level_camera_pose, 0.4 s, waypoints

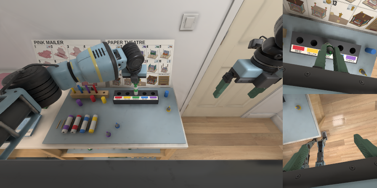R 313 299 250, 0 100 1, 100 0 0, 110. L -32 436 458, 0 94 34, 100 0 -1, 17. Base. Head 0 50. Camera 1395, 0 77 64, 100 0 0
R578575313500600501600500500110 L492609365500594534600500499017 B500500500 E500500

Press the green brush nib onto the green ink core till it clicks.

L492613365500594534600500499000
